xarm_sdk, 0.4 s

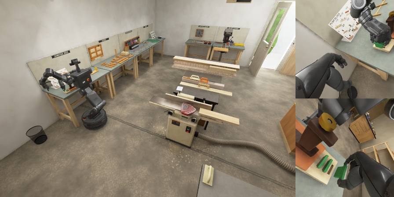R 332 203 941, 4 29 -96, -99 14 0, 33, tips 15 13 124, 15 78 125, 6 44 65, -10 42 58, -21 41 53. L 345 432 1065, 0 0 -100, -87 49 0, 48, tips 15 -15 124, 24 -78 125, 6 -78 125, -10 -40 66, -21 -39 60. Base. Camera -2044 1401 2289, 36 -72 -59, -90 -44 -1
right.set_servo_cartesian([331.6, 203.4, 941.1, 179.8, 17.0, -98.0])
right.set_gripper_position(289)
right.move_thumb(14.9, 13.3, 124.5)
right.move_index(15.3, 78.2, 125.3)
right.move_middle(6.3, 43.8, 65.4)
right.move_ring(-10.4, 41.8, 58.4)
right.move_little(-21.4, 41.0, 52.9)
left.set_servo_cartesian([344.6, 431.6, 1065.1, 179.9, 0.1, -119.1])
left.set_gripper_position(425)
left.move_thumb(15.0, -15.2, 124.2)
left.move_index(23.9, -78.3, 124.8)
left.move_middle(6.1, -78.2, 125.5)
left.move_ring(-9.8, -40.5, 65.9)
left.move_little(-21.1, -39.4, 59.7)
base.move(0.0, 0.0, 0.0)

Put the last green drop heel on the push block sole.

right.set_servo_cartesian([328.4, 190.8, 932.7, 180.1, 16.5, -97.1])
right.set_gripper_position(154)
right.move_thumb(15.6, 20.0, 124.3)
right.move_index(15.8, 71.3, 124.4)
right.move_middle(6.3, 43.8, 65.3)
right.move_ring(-10.6, 42.1, 58.0)
right.move_little(-20.8, 40.9, 52.9)
left.set_servo_cartesian([344.7, 432.0, 1064.9, 179.9, 0.1, -119.1])
left.set_gripper_position(424)
left.move_thumb(15.0, -15.4, 124.2)
left.move_middle(6.1, -78.5, 125.5)
left.move_ring(-10.0, -40.1, 65.1)
left.move_little(-21.1, -39.3, 59.3)
base.move(-0.1, 0.0, 0.0)
